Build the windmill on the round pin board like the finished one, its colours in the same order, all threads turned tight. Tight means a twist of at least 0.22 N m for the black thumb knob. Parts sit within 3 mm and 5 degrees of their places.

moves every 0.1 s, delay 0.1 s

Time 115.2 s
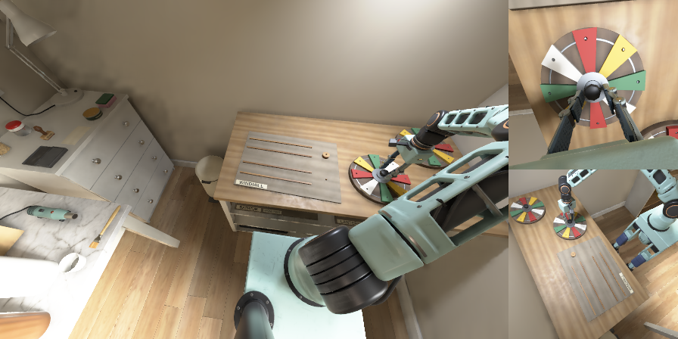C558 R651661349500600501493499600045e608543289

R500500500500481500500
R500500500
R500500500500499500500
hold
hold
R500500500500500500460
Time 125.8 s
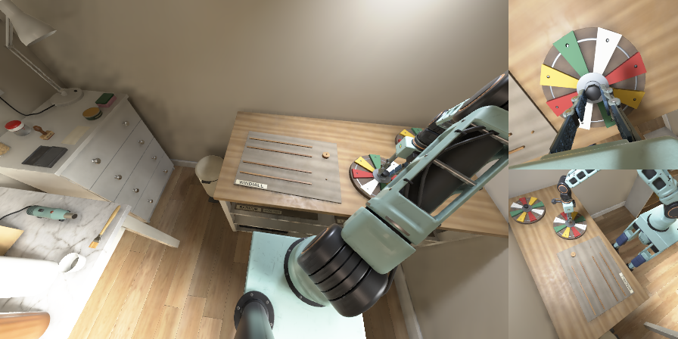C558 R651662349500600500588500452032e597540302

R502499497499557499500
R502499496499558499500
R501499496499558499500
R500499496499558500500
R500499497499558500500
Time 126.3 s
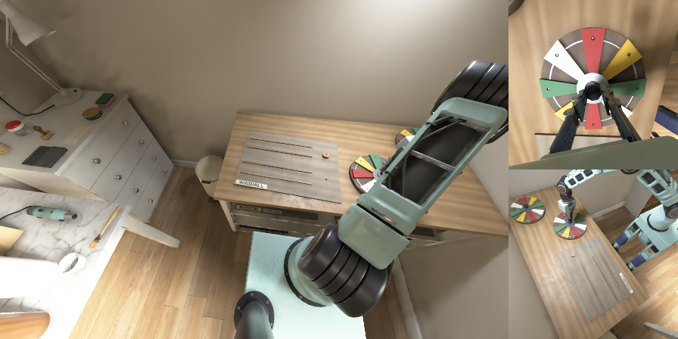C558 R651662348500600500500500400032e591540309

R499499497499558500500
R498499497499557500500
R498499498499558501500
R498499499499558501500
R498499499499556501500
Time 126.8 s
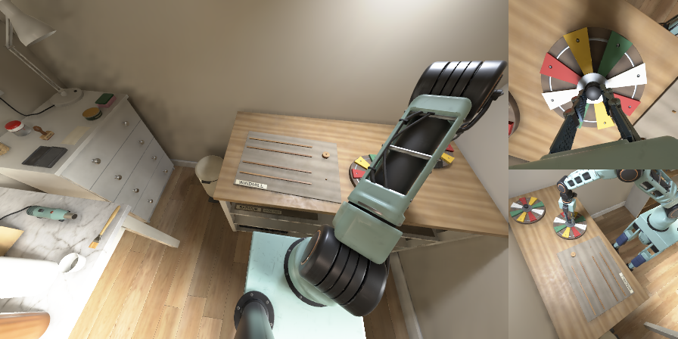C558 R651662348500600500412500453032e584543316

R497499500499552501500
R497498501499545501500
R497498501500536501500
R498498501500522501500
R499498501500509501500
